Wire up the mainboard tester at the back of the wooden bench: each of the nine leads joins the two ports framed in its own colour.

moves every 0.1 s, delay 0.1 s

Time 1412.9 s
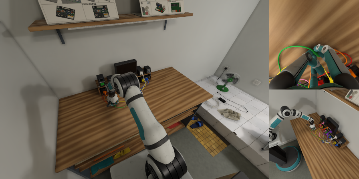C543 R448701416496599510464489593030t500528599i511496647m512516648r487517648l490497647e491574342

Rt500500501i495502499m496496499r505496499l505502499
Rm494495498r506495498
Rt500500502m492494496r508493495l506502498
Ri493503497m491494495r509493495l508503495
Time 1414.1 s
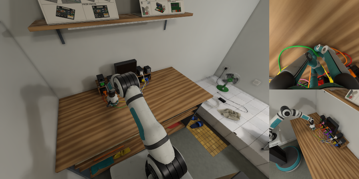C543 R448701416496599510464489593028t500528598i512497648m512516648r489515648l492497647e491574342

R502495500
R502493500
R501492500i493500498m495496499r501499500l499501501
R501492499i493499498r502499499
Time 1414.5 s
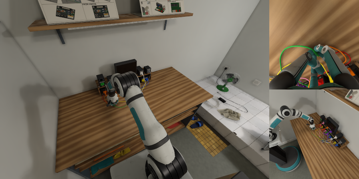C543 R448699416496599510464489593026t500528600i511497648m512515647r490513647l493497646e491573341

R501494499t500500499m494497499r503499499l499502501
Ri491500496m492496497r506498497l501503499
Ri492502495m491496496r508498497l504504497
Ri492504495m491498496r509497496l507503496
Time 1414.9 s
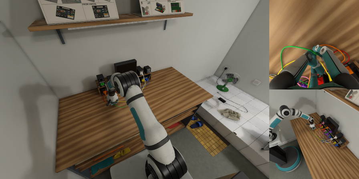C543 R448698416496599510464489593026t500528599i508496647m511513648r488514647l489497649e492572341

hold
hold
R501499500503495502500t500500502i502502500m499500499r503498499l506499497
R501500501506489503500i502503500r505497498l509499496
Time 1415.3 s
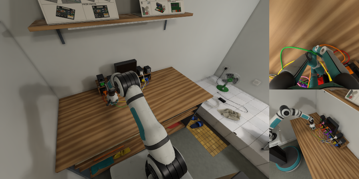C543 R448698416496599510463489592026t500528599i507497647m510513647r489514647l489498648e492572341

R502501501507487503500t500500501i502503500r506496497l510499495
R502503501506488503500i499503498m497499498r508496496l511500494
R502505501504491503500t500500499i495503497m495498497r508496496l509502495
R502505500502495502500t500500498i491502495m493497496r508497496l506503496
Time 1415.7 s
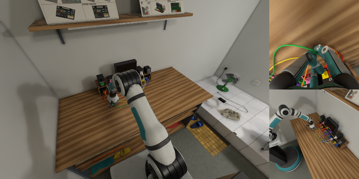C543 R448699417490598517450480584026t500528600i512498648m512515648r490512647l494496646e493570340

R502505499
R501503500
Rt500500501i494499499m497498500r500502501l496502502
Ri493498498m496497500r500503502l495504502
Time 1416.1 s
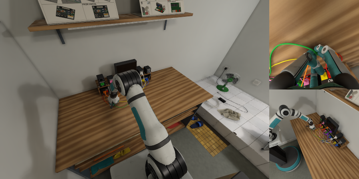C543 R448701417487597519446477581025t500528598i511498648m512515647r490512646l495496646e493570341

R501500499i493497498m495497500r500504502l493506502
Rt500500501i491499496m494497499r502504501l497506500
Ri491501495m493497497r504502499l502504497
Ri493504495m493497496r507500497l507501496
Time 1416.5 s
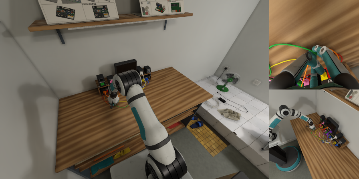C543 R448701417487597519446477581027t500528600i507495647m510514648r488515648l487500649e493570341

Rt500500499i505498501m501505500r502504499l497492501
Rt500500498i505498501r501504500l498491500
Rm502505500r500505501l498491501
Ri505498501m502504500r498503502l498491500
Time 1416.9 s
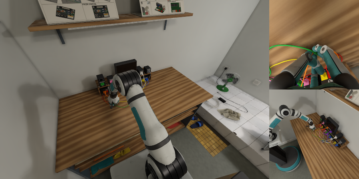C543 R448701417487597519446477581031t500528599i508494647m511517648r488519648l486495648e493570341

Rt500500501m504504500r497500502l497493500
Rt500500502m503502501r498497501l496496500
Ri501500500m501500501r500496499l494502500
Rm500498501l494506500
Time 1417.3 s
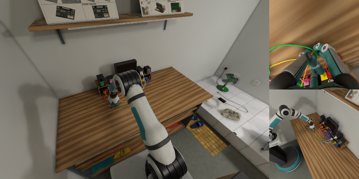C543 R448701417487597518446478581035t500528599i512493647m514520648r486520650l485490647e493570341

Rm499498500l496507499
Rl500507499
Rt500500499l503502500
Rt500500498l504499500
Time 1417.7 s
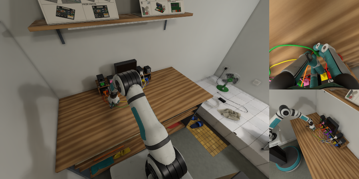C543 R448701417487597518446478581032t500528600i512493647m514519649r487517649l481498646e493570341

Rl503497500
Ri503502500m503504500r498504500l502498500
Rt500500501
Rr498504500
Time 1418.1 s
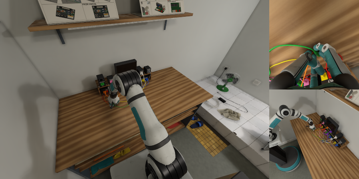C543 R448701417487597518446478581033t500528598i513493647m514519648r487517648l484495646e493570341

Rm501501499r498503499
Rt500500501m500500498
Rm499499498r500501499
Rr500500499
Rt500500499
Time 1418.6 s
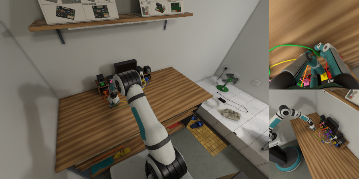C543 R448701417487597518446478581038t500528600i515495647m516522647r484522647l484495647e493570341

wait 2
R500499501496501497500
R499499502491503494500t500500501
R498500502490504493500
R499500501491503494500
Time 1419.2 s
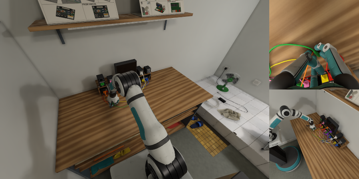C543 R448701417490598514447483583038t500528599i515495647m515521646r484521647l484495647e492573342

R500500500495502497500
R500499500498501499500
R501499499t500500499
hold
